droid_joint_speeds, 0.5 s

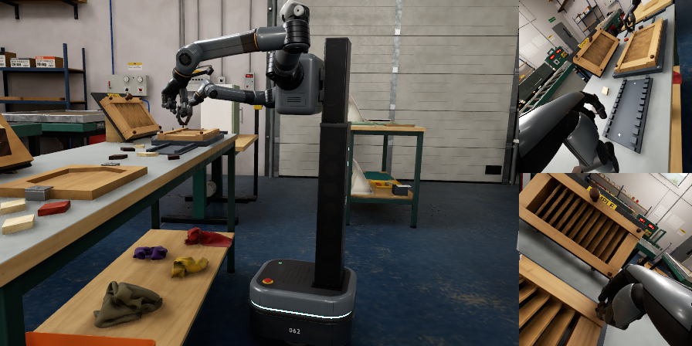R joints 47 52 -44 97 47 -60 41, 690 -173 930, 6 10 -99, 98 18 8, 4, tips 16 35 123, 25 60 125, 6 53 123, -14 42 56. L joints 91 136 -99 123 123 -50 -36, 400 478 995, 0 0 -100, -87 50 0, 26, tips 17 -17 108, 27 -75 109, 6 -43 74, -13 -41 66. Torso joints 617. Base. Camera -316 1897 1051, 27 -95 -17, -96 -28 2

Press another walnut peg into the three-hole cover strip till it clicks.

[-0.01, -0.01, -0.01, -0.02, -0.01, 0.02, 0.00, 1.00, 0.000, 0.000, 0.000, 0.000, -0.002, -0.002, 0.000, 0.000, 0.000, 0.000, 0.000, 0.000, 0.00, 0.00, 0.00, 0.00, 0.00, 0.00, 0.00, 0.73, 0.000, 0.000, 0.000, 0.000, 0.000, 0.000, 0.000, 0.000, 0.000, 0.000, 0.000, 0.000, 0.000, 0.000, 0.000, 0.000]
